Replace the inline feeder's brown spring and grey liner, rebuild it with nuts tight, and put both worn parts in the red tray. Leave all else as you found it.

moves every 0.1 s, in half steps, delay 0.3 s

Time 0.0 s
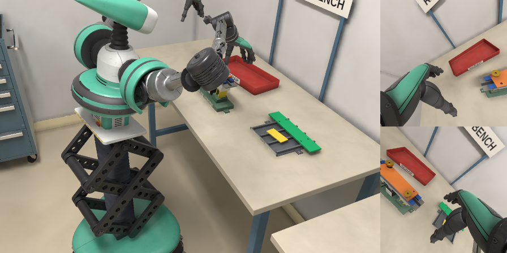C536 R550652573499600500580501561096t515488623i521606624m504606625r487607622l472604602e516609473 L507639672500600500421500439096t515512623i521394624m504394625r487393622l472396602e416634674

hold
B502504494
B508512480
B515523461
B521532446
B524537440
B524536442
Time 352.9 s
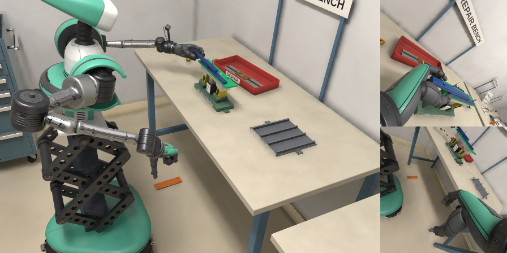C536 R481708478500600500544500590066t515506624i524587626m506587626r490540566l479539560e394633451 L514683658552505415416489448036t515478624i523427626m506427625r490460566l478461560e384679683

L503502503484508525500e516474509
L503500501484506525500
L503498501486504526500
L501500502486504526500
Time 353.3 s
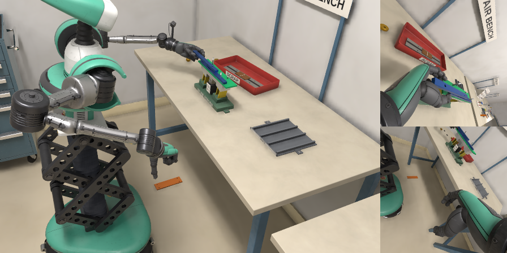C536 R481708478500600500544500590066t515506624i524587626m506587626r490540566l479539560e394633451 L514683659547502412417468455036t515478624i523427626m506427625r490460566l478461560e387674684

L500500500487502528500
L499500498487502528500
L500498500489502528500
L500500500489502528500
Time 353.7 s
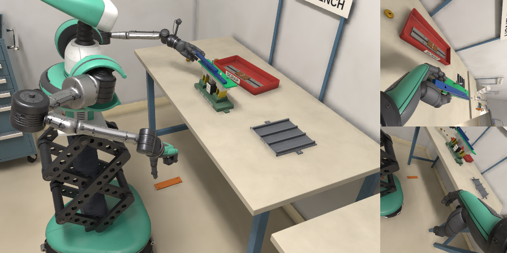C536 R481708478500600500544500590066t515506624i524587626m506587626r490540566l479539560e394633451 L515683660544500410423448463036t515478624i523427626m506427625r490460566l478461560e390670686

L500500500487502528500
L500498500487502528500
L500498500487502528500
L500498500489500528500
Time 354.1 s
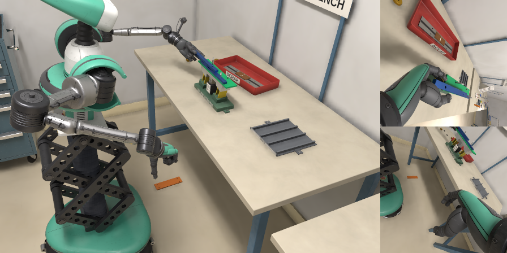C536 R481708478500600500544500590066t515506624i524587626m506587626r490540566l479539560e394633451 L515683660543501410435431469036t515478624i523427626m506427625r490460566l478461560e393666686

L500500500489500528500
L501500497487500528500
L502500499487500528500
L500500500487500528500e524484495
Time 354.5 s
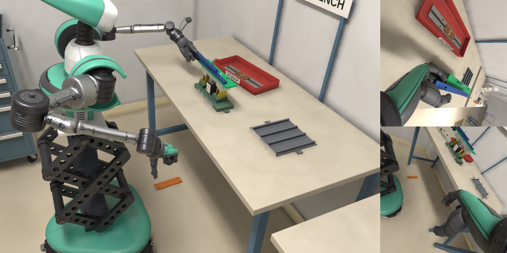C536 R481708478500600500544500590066t515506624i524587626m506587626r490540566l479539560e394633451 L515683660542500409450416477036t515478624i523427626m506427625r490460566l478461560e397664686

L500498500489502528500
L500498500489502528500
L499500498487500528500
L499500498486500526500
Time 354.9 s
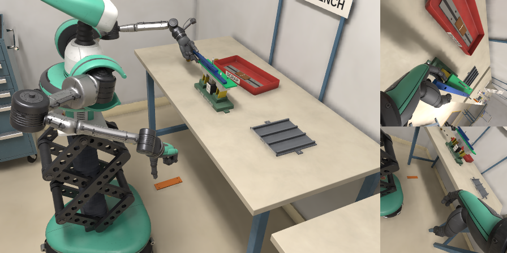C536 R481708478500600500544500590066t515506624i524587626m506587626r490540566l479539560e394633451 L515683660542500409468406485036t515478624i523427626m506427625r490460566l478461560e402662685

L500500500488500526500
L500498500491500521500
L500498500493500515500
L499500498495502510500
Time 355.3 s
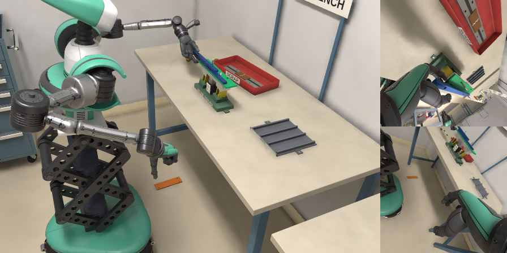C536 R481708478500600500544500590066t515506624i524587626m506587626r490540566l479539560e394633451 L515683660542500409487401494036t515478624i523427626m506427625r490460566l478461560e407660684

hold
L500498500499500503500
hold
L500500500
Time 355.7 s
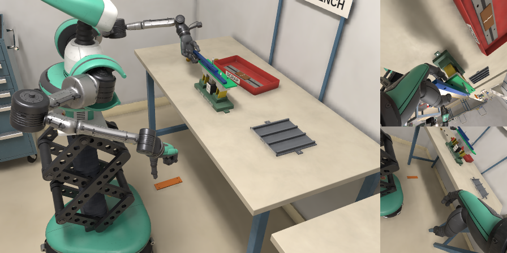C536 R481708478500600500544500590066t515506624i524587626m506587626r490540566l479539560e394633451 L515683660542500409500400500036t515478624i523427626m506427625r490460566l478461560e411659682

hold
L500500500
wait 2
L500498504t500495500i500505500m500505500
L499498509502498499500
L499500509t501495499i500502499m500502499
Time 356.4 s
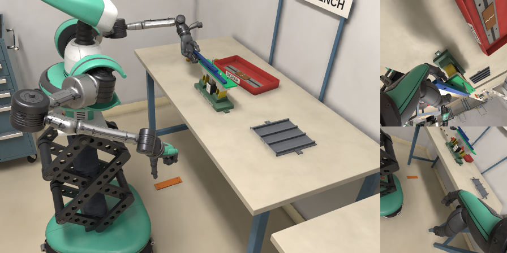C536 R481708478500600500544500590066t515506624i524587626m506587626r490540566l479539560e394633451 L515683660542500409501400501036t515478624i523427626m506427625r490460566l478461560e412659682

L498500505t502483496i499508498m499507498r500500498l501499498
L499500503t500496499i500503499m500503499r500500499l501500500
L501498502499500498500t501489497i499507499m500507498r500500498l501499498
L500500500t499509502i501497501m500497501r500500501l500500501
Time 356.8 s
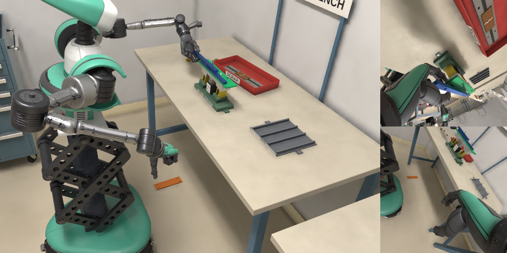C536 R481708478500600500544500590066t515506624i524587626m506587626r490540566l479539560e394633451 L515683661543500410500400500026t515473624i523432625m506432625r490460566l478461560e411659682

hold
Lt499510502m500496502
Lt500500501i500501501m500501501
Lt500495500i500504500m500504500
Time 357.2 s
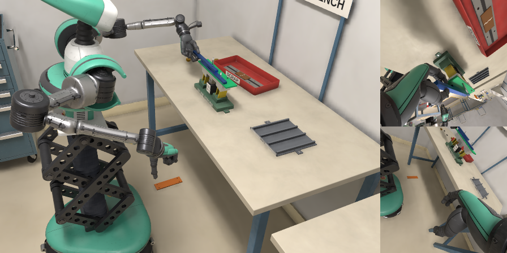C536 R481708478500600500544500590066t515506624i524587626m506587626r490540566l479539560e394633451 L514683661543500409500400500017t516468623i523436625m506435624r490460565l479461559e411659682

Li500505500m500505500
Lt500495500i500506500m500505500
Lt500496500i500505500m500505500
Li500505500m500505500
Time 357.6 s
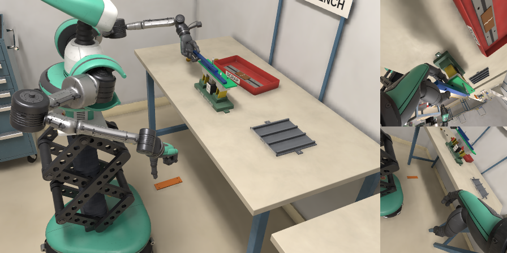C536 R481708478500600500544500590066t515506624i524587626m506587626r490540566l479539560e394633451 L514683661543500410500400500019t515470624i524436625m506436625r490460566l479461560e411659682

Lt500496500i500501500m500505500
L500498500t500496500m500501500
Lt500497499i499503499m500502499
Lt501491497i499508498m500505498r500500498l500500498
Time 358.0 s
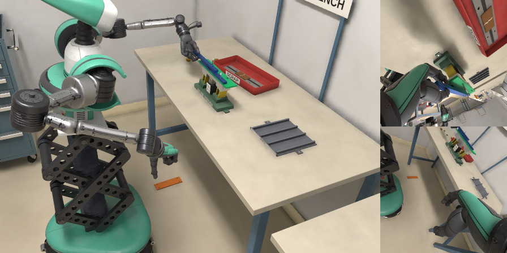C536 R481708478500600500544500590066t515506624i524587626m506587626r490540566l479539560e394633451 L514683661543500410500400500010t515466624i524441626m506441626r490460566l479461560e411659682

Lt501486494i498511496m500509495r500500497l501500497
Lt501485494
Lt501484494i498510496m499508496r500500497l501499497
Li498509497r500500497
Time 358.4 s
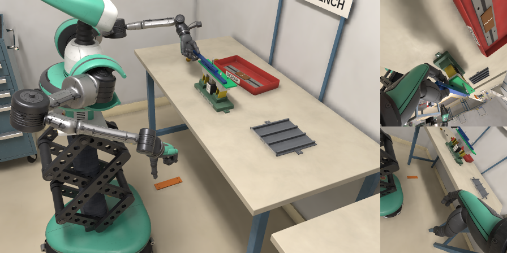C536 R481708478500600500544500590066t515506624i524587626m506587626r490540566l479539560e394633451 L514683661543500410500400500007t515464624i524442626m506442626r490459565l478461559e411659682

Ll500500498
Lt502486496i498508498m500506498r500500497l500500498
Lt502489497i499507498m500505498l500500498
Lr500499497l500499498
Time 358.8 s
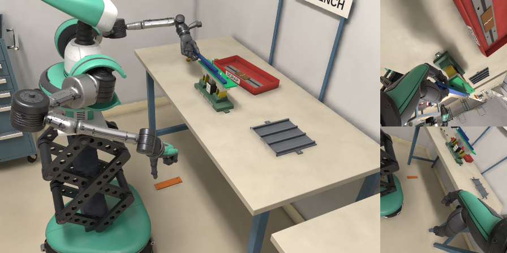C536 R481708478500600500544500590066t515506624i524587626m506587626r490540566l479539560e394633451 L514683661543500410500400500006t515464624i524443625m506443625r490460561l479460555e411659682

Ll500499498
Lt502486495i498509497m500507497r500499498
Lt503478491i497513495m499511495r500499499l500499499
Lt503474489i497515494m499513494
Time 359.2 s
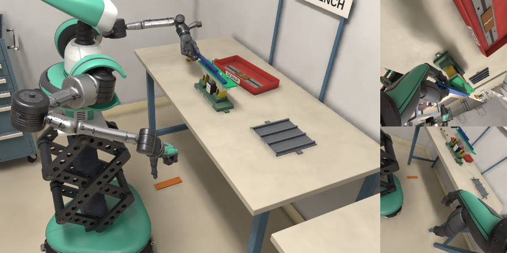C536 R481708478500600500544500590066t515506624i524587626m506587626r490540566l479539560e394633451 L514683661543500410500400500006t515464624i524442626m506443625r490459558l478460553e411659682

Lr500499499
Li496515494
Lt503476489i496512495m500514493r500499499
Lm500515492
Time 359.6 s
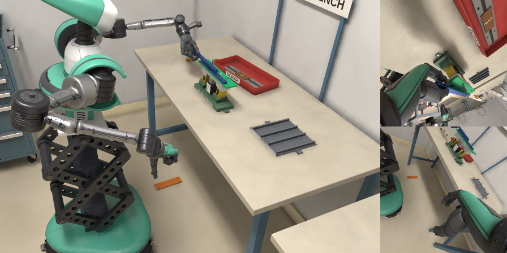C536 R481708478500600500544500590066t515506624i524587626m506587626r490540566l479539560e394633451 L514683661543500410500400500004t515463624i525444626m506444625r490458557l478458551e411659682

hold
hold
L500488500
L501476502500500500500
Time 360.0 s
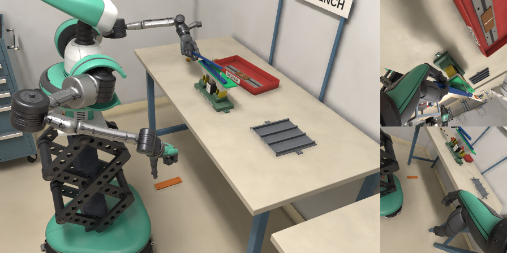C536 R481708478500600500544500590066t515506624i524587626m506587626r490540566l479539560e394633451 L514683661543500410500400500000t516460623i524447625m508443626r490457556l478458551e411659682

L500470504503500501500
L496472506505500502500
L495474508508500504500t503474488i497512495m496518490
L493476511508500504500t504471485i497513494m496520488
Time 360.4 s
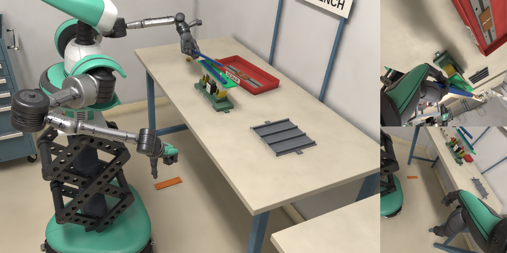C536 R481708478500600500544500590066t515506624i524587626m506587626r490540566l479539560e394633451 L515680662543500410500400499000t516460623i524447625m509443626r490457556l478458551e411658682

L495478510508500504500t505467482i496515493m496522487
L495480508507500502500i496513494m495522486
L496484506505500502500
L498490505t505470483i496514493
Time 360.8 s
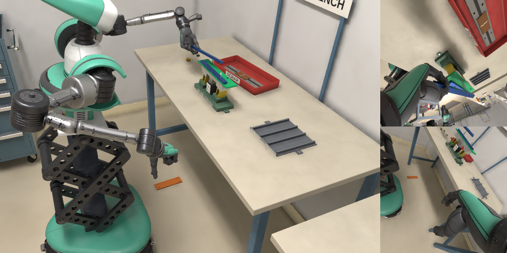C536 R481708478500600500544500590066t515506624i524587626m506587626r490540566l479539560e394633451 L514675663543507410503400494000t515460623i524448624m508443626r490457556l478458551e411655683

hold
L500498500
hold
hold
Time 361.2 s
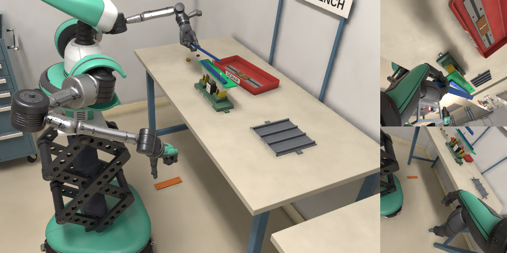C536 R481708478500600500544500590066t515506624i524587626m506587626r490540566l479539560e394633451 L513673665543510410504401491000t515458623i524448624m506443626r490457556l478458551e412653683

hold
L490498497506504498500
L479496495509510497500
L468492493514516493500e476486511
L459490492516520492500
L454490491521522492500
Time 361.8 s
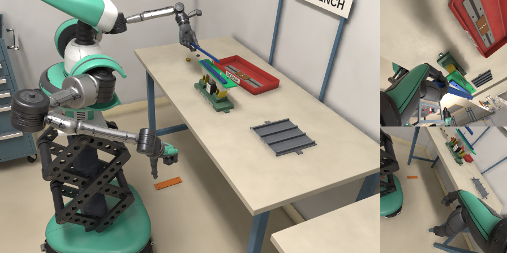C536 R481708478500600500544500590066t515506624i524587626m506587626r490540566l479539560e394633451 L512673664541512410503401488000t515458623i523448624m506443626r490457556l478458551e411653683

L453492489521524492500
L453492489521524492500
L452496492521524492500t505470484m498523485
L452496492521524492500
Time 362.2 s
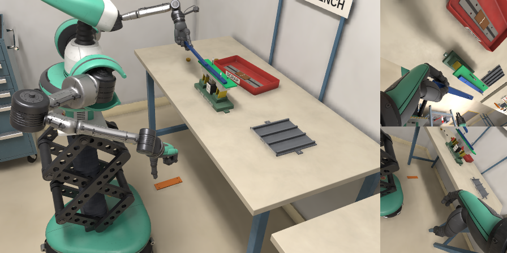C536 R481708478500600500544500590066t515506624i524587626m506587626r490540566l479539560e394633451 L503672663529523407496403475000t515458623i523448624m506443626r490457556l478458551e406650685

L452496492519524495500
L450496493519522495500
L450498493521524494500
L449500493521524494500
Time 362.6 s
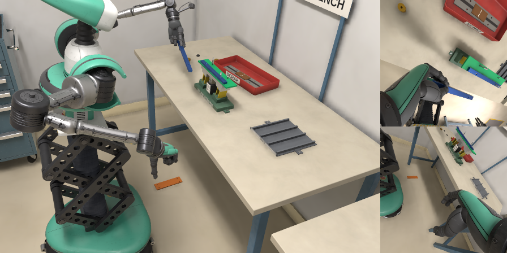C536 R481708478500600500544500590066t515506624i524587626m506587626r490540566l479539560e394633451 L493671661514536408485408463000t515458623i523448624m506443626r490457556l478458551e400649687

L449500493520524497500
L449502493520524497500
L449502495520524497500
L447502496520524497500
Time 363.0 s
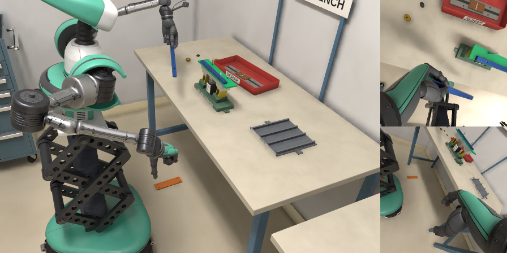C536 R481708478500600500544500590066t515506624i524587626m506587626r490540566l479539560e394633451 L482672659501549413475416452000t515458623i523448624m506443626r490457556l478458551e393648688

L447502496520524497500i497513494
L447504496521524499500
L447504496521524499500
L447506496521524499500t505471484m498524484
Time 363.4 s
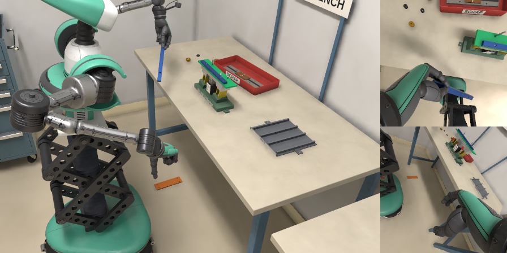C536 R481708478500600500544500590066t515506624i524587626m506587626r490540566l479539560e394633451 L471673658488562422465424445000t515458623i523448624m506443626r490457556l478458551e386647689

L447506496522524501500
L448506498522524501500
L448506498520524501500
L447510496520524501500
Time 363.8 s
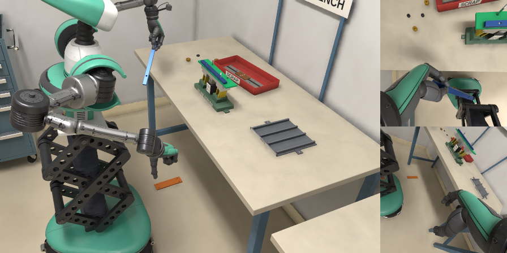C536 R481708478500600500544500590066t515506624i524587626m506587626r490540566l479539560e394633451 L459675658476573436454434441000t515458623i524448624m506443626r490457556l478458551e379646689

L448514498518526504500
L451526499514526508500
L458538501508528510500
L467552504500528513500
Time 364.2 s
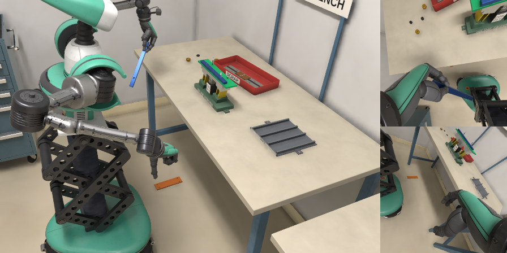C536 R481708478500600500544500590066t515506624i524587626m506587626r490540566l479539560e394633451 L448677658466581453444442441000t515458623i524448624m506443626r490457556l478458551e372646689

L476560505495528515500
L478564504492526518500
L477564502491526516500
L475564503489526517500
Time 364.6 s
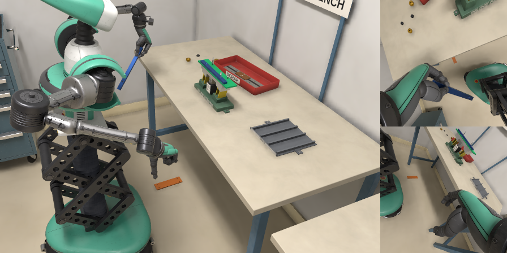C536 R480708478500600500544500590066t515506624i524587626m506587626r490540566l479539560e394633451 L439686659452580464437440450000t515458623i524448624m506443626r490457556l478458551e366647688

L471562502489524517500
L468562501488524515500t505471485m499525483
L466562500488526515500
L461562499487526516500
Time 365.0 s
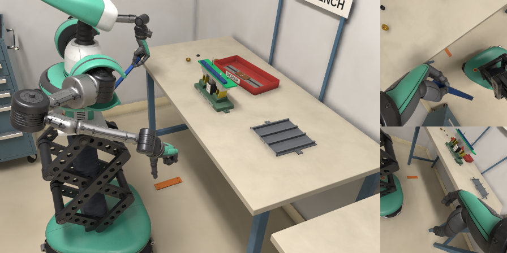C536 R481708478500600500544500590066t515506624i524587626m506587626r490540566l479539560e394633451 L433699659436571469437429467000t515458623i524448624m506443626r490457556l478458551e366649688

L461560497486524514500
L456558497486524514500
L454556498486524514500
L452556496486524514500
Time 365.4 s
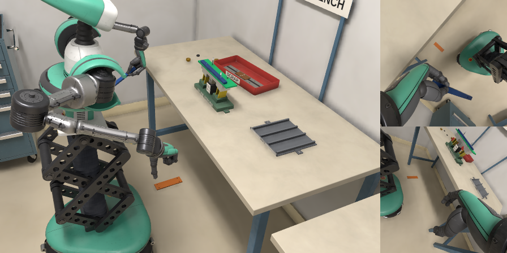C536 R481708478500600500544500590066t515506624i524587626m506587626r490540566l479539560e394633451 L425711660424561476441421485000t515459623i523448624m505444625r490457556l478458551e366652687

L449556495483524513500
L447554494483524513500
L445550495483524513500
L442548494483524513500
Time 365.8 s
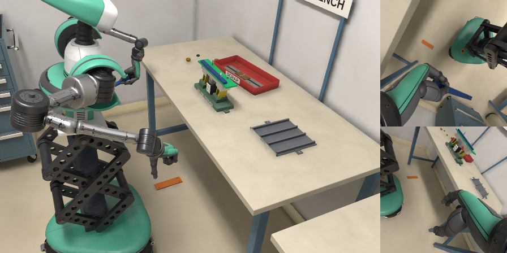C536 R480708478500600500544500590066t515506624i524587626m506587626r490540566l479539560e394633451 L415723659415551484448415503000t515459623i523448624m505444625r490457556l478458551e365654687

L442546492481522513500
L439544490481522511500
L437542491481522511500t504471485i497512494
L433540491479522512500
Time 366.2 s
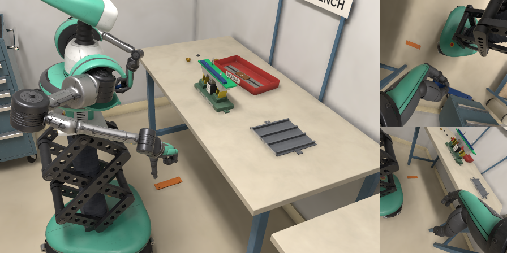C536 R480708478500600500544500590066t515506624i524587626m506587626r490540566l479539560e394633451 L403733658409541493458412522000t515459623i523448624m505444625r490457556l478458551e364655687

L432538489479522512500e500504500
L431538487478520510500e500504500
L439540486479518506500
L465550481479510495500
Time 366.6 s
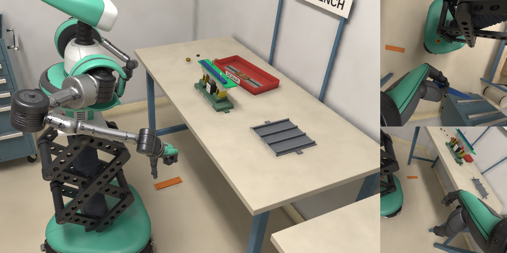C536 R480708478500600500544500590066t515506624i524587626m506587626r490540566l479539560e394633451 L389742657406533502471414541000t515459623i524448624m505444625r490457556l478458551e363657686

L497558475482500485500
L525560474485492478500
L540554477488488474500t503472485i497512495m499525482
L549550478490484474500
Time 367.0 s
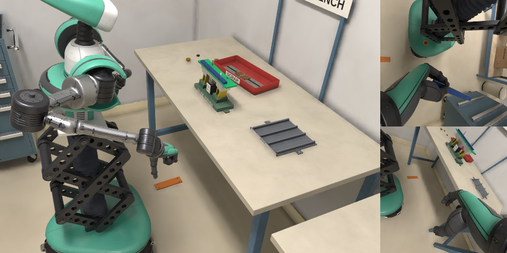C536 R480708478500600500544500590066t515506624i524587626m506587626r490540566l479539560e394633451 L379751653406534507476421557000t515459623i524448624m505444625r490457556l478458551e363659686

L549550478492484473500
L551548481494482472500
L551546483494482472500
L553542487496482472500
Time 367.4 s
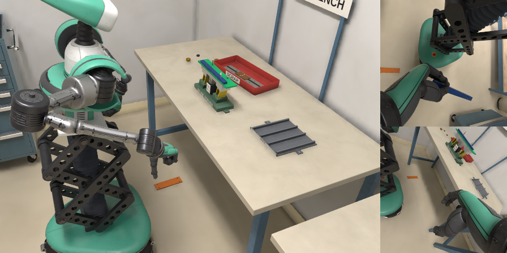C536 R481708478500600500544500590066t515506624i524587626m506587626r490540566l479539560e394633451 L388764648413550495458432560000t515459623i524448624m506443625r490457556l478458551e367663686

L553540489497482474500
L557540492499482473500
L556540490499482473500
L556538494499480473500
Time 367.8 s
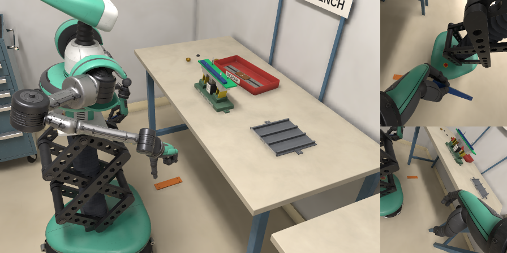C536 R481708478500600500544500590066t515506624i524587626m506587626r490540566l479539560e394633451 L399774644426565484438444555000t515459623i524448625m506443625r490457556l478458551e370666686

L554536495499480475500
L552534502501480474500e514512497
L551532505504480475500e511514496
L551530511506480475500
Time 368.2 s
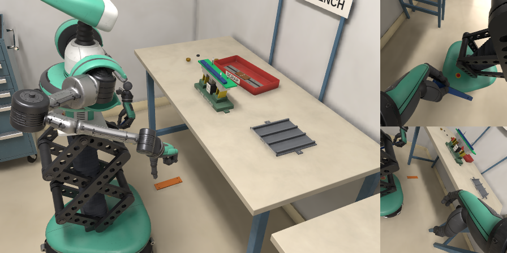C536 R481708478500600500544500590066t515506624i524587626m506587626r490540566l479539560e394633451 L411783643442578474422458546000t515459623i524448625m506443625r490457556l478458551e372670685

L547530511506480476500
L548528514506478476500
L545526513507480478500t503472486i497511495m498526481
L527518509505486485500
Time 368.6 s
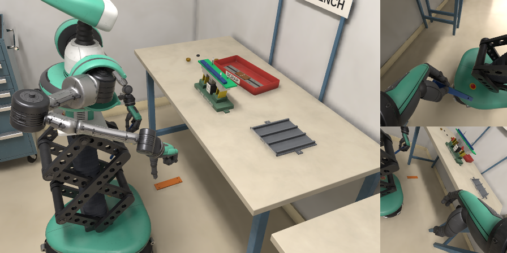C536 R481708478500600500544500590066t515506624i524587626m506587626r490540566l479539560e394633451 L423790644461587470410472534000t515459623i524448625m506443625r490457556l478458551e374674684

L510506503
hold
hold
L516510509504492492500
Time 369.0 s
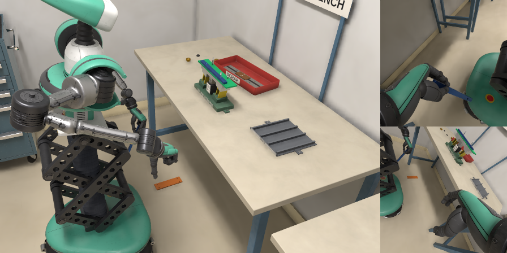C536 R481708478500600500544500590066t515506624i524587626m506587626r490540566l479539560e394633451 L430795646476592469404482522000t516459623i525449624m506444625r490457556l478458551e374678683

L532520518507482485500
L535524526510478481500
L529522532512478481500
L526522535514476480500
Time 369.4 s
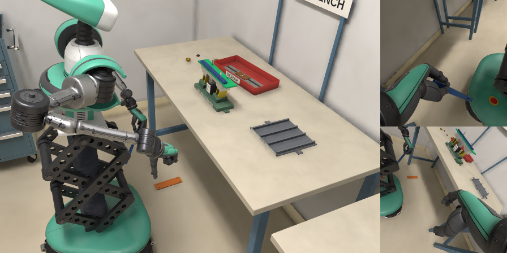C536 R481708478500600500544500590066t515506624i524587626m506587626r490540566l479539560e394633451 L433797647481593470403485518000t516459623i525449624m506444625r490457556l478458551e374679682

L524522536515476482500
L524520536515476482500
L520520537515476484500
L508520540516476486500
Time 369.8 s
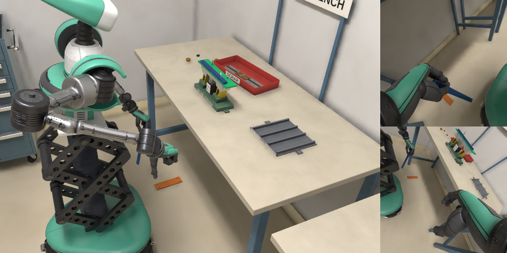C536 R481708478500600500544500590066t515506624i524587626m506587626r490540566l479539560e394633451 L440802654498597477400498501000t516459623i525449624m506444625r490457556l478458551e369686678

L503516544519476487500e470536458
L495516544519474489500
L493514545520474491500
L491514544520476491500
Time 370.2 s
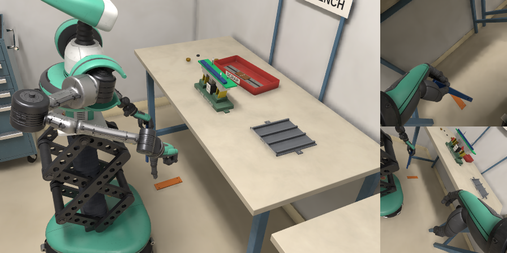C536 R481708478500600500544500590066t515506624i524587626m506587626r490540566l479539560e394633451 L444806662511599489402510485000t516459623i525449624m506444625r490457556l478458551e363695669

L491514544518476491500
L490514538516480492500
L493510532514482493500
L495506521511488496500
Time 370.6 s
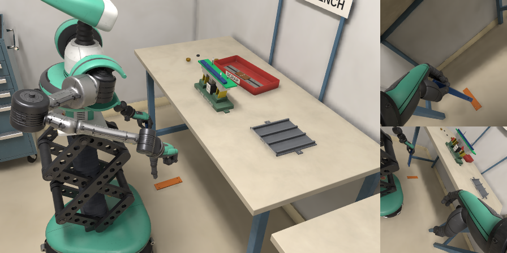C536 R481708478500600500544500590066t515506624i524587626m506587626r490540566l479539560e394633451 L442809672519598505407520470000t516459623i525449624m506444625r490457556l478458551e359700663

L496504512506492498500
hold
L500500500502500499500
hold
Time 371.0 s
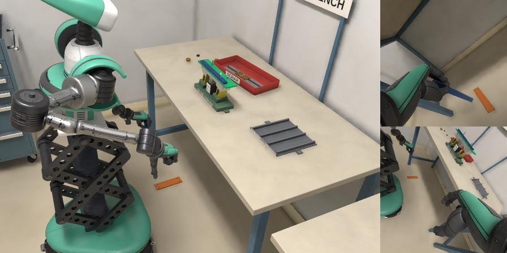C536 R480708478500600500544500590066t515506624i524587626m506587626r490540566l479539560e394633451 L441811679522596516411526462000t516459623i525449624m506444625r490457556l478458551e359703659

hold
hold
B502501495
Lt502473486i496510495m498526480 B508505482
B516510464
